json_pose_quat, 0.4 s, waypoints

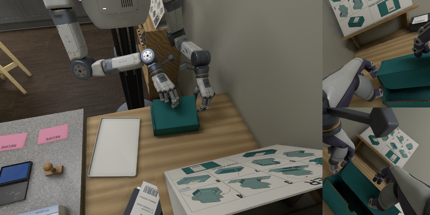R 446 156 130, 42 12 -90, 87 24 44, 45, tips 16 15 124, 24 75 126, 6 75 125, -10 40 66, -22 39 59. L 461 289 85, 18 -21 -96, -96 -23 -13, 34, tips 15 -23 124, 24 -72 125, 6 -72 125, -10 -40 66, -22 -40 59. Base. Camera 899 -7 747, -57 15 -81, 23 97 2
{"right": {"position": [0.446, 0.156, 0.130], "rotation": [0.136, 0.591, 0.774, 0.181], "gripper": 0.045, "thumb": [0.016, 0.015, 0.124], "index": [0.024, 0.075, 0.126], "middle": [0.006, 0.075, 0.125], "ring": [-0.010, 0.040, 0.066], "little": [-0.022, 0.039, 0.059]}, "left": {"position": [0.461, 0.289, 0.085], "rotation": [0.027, 0.772, -0.619, 0.140], "gripper": 0.034, "thumb": [0.015, -0.023, 0.124], "index": [0.024, -0.072, 0.125], "middle": [0.006, -0.072, 0.125], "ring": [-0.010, -0.040, 0.066], "little": [-0.022, -0.040, 0.059]}, "base": [0.000, 0.000, 0.000]}

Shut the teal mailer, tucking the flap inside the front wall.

{"right": {"position": [0.443, 0.157, 0.099], "rotation": [0.158, 0.585, 0.768, 0.207], "gripper": 0.028, "thumb": [0.014, 0.022, 0.125], "little": [-0.021, 0.039, 0.059]}, "left": {"position": [0.462, 0.290, 0.066], "rotation": [0.024, 0.771, -0.621, 0.137], "gripper": 0.044, "thumb": [0.006, -0.012, 0.125], "ring": [-0.010, -0.040, 0.065], "little": [-0.021, -0.040, 0.058]}, "base": [0.000, -0.001, 0.000]}
